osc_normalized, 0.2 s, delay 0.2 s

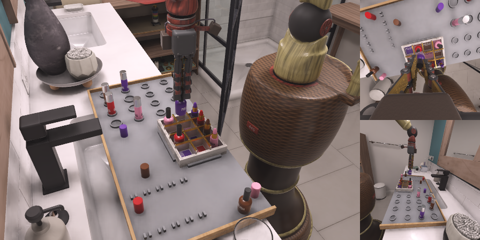R 534 25 222, 0 -1 -100, -32 -95 1, 14. Base. Camera 874 585 648, -40 -67 -63, -86 52 0

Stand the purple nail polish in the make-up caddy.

[0.026, 0.069, -0.206, 0.002, 0.008, 0.067, 0.87, 0.000, 0.000, 0.000]
